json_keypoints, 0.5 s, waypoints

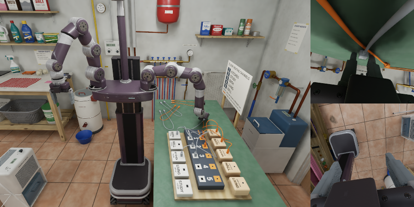R 284 -323 319, 0 0 -100, 0 -100 0, 94. L -9 658 21, -61 45 -66, -59 -80 -1, 24. Base. Camera 1214 227 823, -88 1 -48, 0 100 1
{"right": {"points": [284.0, -322.8, 438.9, 284.2, -266.1, 318.8, 284.2, -380.1, 319.1]}, "left": {"points": [63.3, 603.6, 99.6, -22.4, 640.2, 20.9, 3.6, 675.4, 21.1]}, "base": [0.0, 0.0, 0.000]}

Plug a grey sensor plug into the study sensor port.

{"right": {"points": [284.3, -323.0, 438.8, 284.4, -266.2, 318.7, 284.4, -380.2, 318.9]}, "left": {"points": [76.7, 593.3, 100.6, -8.9, 630.0, 21.8, 17.1, 665.2, 22.1]}, "base": [-0.1, 0.0, 0.000]}
